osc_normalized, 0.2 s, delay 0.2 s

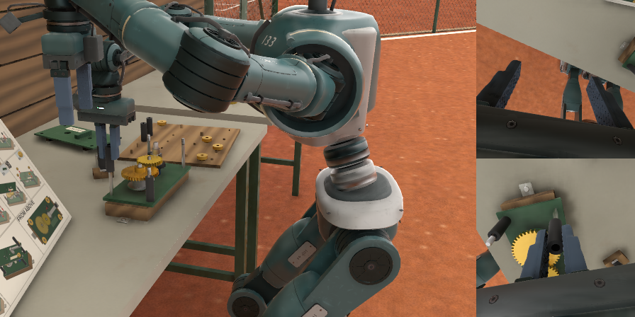R 456 36 138, 0 -1 -100, 98 -20 1, 17. L 417 322 317, 0 0 -100, 0 -100 0, 80. Base. Camera 118 1154 559, 5 -93 -35, -100 -6 2

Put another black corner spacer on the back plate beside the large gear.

[0.000, 0.000, -0.107, 0.000, 0.000, 0.000, 1.00, 0.000, 0.000, 0.000, 0.000, 0.000, 0.000, -0.45, 0.000, 0.000, 0.000]
